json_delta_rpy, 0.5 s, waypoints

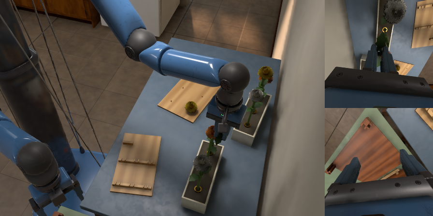R 441 -216 209, 7 0 -100, 20 98 1, 94. L 656 218 293, 0 0 -100, -97 -25 0, 14. Base. Camera 905 -324 1048, -44 50 -75, 75 66 0

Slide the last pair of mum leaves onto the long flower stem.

{"right": {"position": {"x": -0.3, "y": 0.2, "z": 0.2}}, "left": {"position": {"x": -22.3, "y": -7.2, "z": -5.8}, "rotation": {"roll": 0.0, "pitch": 0.1, "yaw": 0.0}, "grip": 0.12}, "base": {"forward": 0.1, "left": -0.1, "turn_left": 0.0}}
